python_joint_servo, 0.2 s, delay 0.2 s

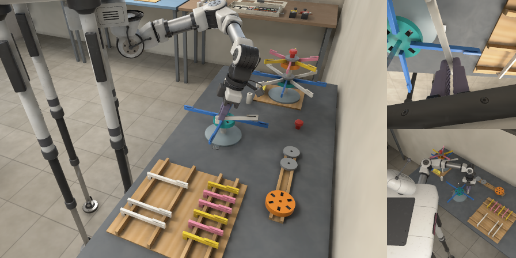R joints 3 105 93 98 59 87 -83, 495 -397 964, -26 8 -96, -28 -96 0, 7. Torso joints 627. Base. Camera 187 -1162 1538, 21 76 -61, 96 -27 -1
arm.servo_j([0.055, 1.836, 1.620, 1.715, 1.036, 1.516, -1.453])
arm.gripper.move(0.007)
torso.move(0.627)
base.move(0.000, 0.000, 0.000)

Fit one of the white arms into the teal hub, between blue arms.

arm.servo_j([-0.133, 1.825, 1.645, 1.683, 1.035, 1.501, -1.460])
arm.gripper.move(0.000)
